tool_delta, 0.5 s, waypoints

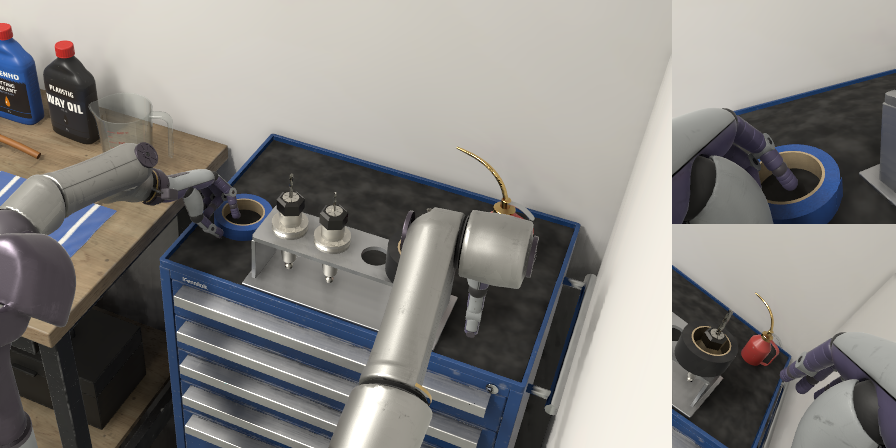R 242 808 848, 5 99 14, 36 -15 92, 106, tips 16 -12 136, 28 115 137, 6 115 138, -18 116 134. L -150 1075 1286, 52 85 -5, -46 22 -86, 13, tips 16 -27 137, 25 -75 138, 5 -36 98, -11 -30 88. Camera 2064, 4 64 77, 100 -6 0

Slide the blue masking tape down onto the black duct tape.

R500500500t500500501i500500500m500500500r500500500 L491499507501500499494t501495500i500503500m500500500r500500500
